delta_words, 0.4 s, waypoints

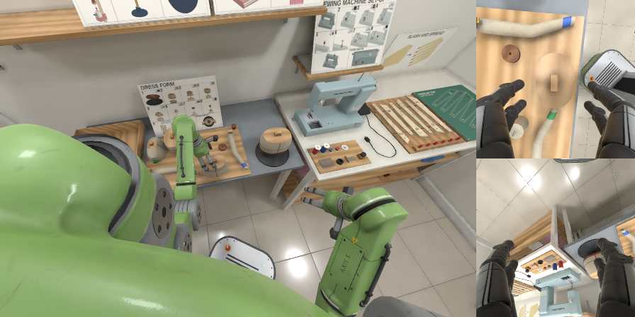R 301 567 171, 15 93 34, -92 0 40, 126, tips 18 -74 147, 18 74 147, -18 74 147, -18 -74 147. L -141 703 432, 22 97 6, 27 0 -96, 99, tips 19 58 147, 18 -57 147, -18 -58 147, -18 58 147. Base. Camera 1596, 0 85 52, 100 0 0

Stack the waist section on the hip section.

R right 0t500500500i500500500m500500500r500500500 L right 18 down 70 away 5 cw 1 open 1t500499500i500500500m500500500r500500500 B500500500
